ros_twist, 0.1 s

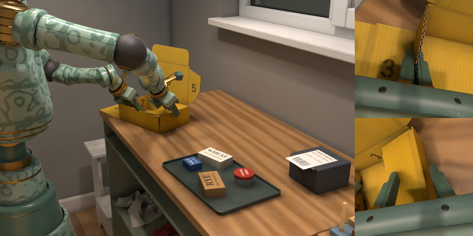R 553 -87 77, 50 43 -75, 31 -90 -30, 51. L 499 128 26, 62 21 -76, 35 -94 2, 3. Base. Camera -20 -1463 605, 37 86 -35, 91 -41 -3

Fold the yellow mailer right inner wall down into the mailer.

right_twist: {linear: {x: 0.015, y: 0.006, z: -0.005}, angular: {x: 0.00, y: 0.00, z: 0.00}}
right_gripper: {position: 0.050}
left_twist: {linear: {x: 0.000, y: 0.000, z: 0.000}, angular: {x: 0.00, y: 0.00, z: 0.00}}
left_gripper: {position: 0.000}
cmd_vel: {linear: {x: 0.000, y: 0.000}, angular: {z: 0.00}}
